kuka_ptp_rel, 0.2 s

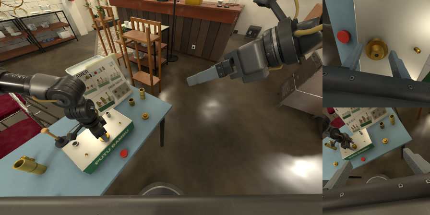R joints 147 47 -97 144 -47 11 -13, 383 -117 481, 45 58 -68, 68 -71 -16, 110. L joints 105 43 -123 132 -66 -6 129, 392 292 121, 0 0 -100, 71 71 0, 58. Torso joints 737. Base. Camera 127 0 649, 65 0 -76, -1 -100 0

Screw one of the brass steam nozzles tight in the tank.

R: PTP_REL {A1 0.03, A2 -0.12, A3 0.02, A4 -0.04, A5 0.00, A6 0.00, A7 0.08}
L: PTP_REL {A1 -0.36, A2 0.21, A3 0.38, A4 0.02, A5 -0.33, A6 -0.12, A7 11.33}
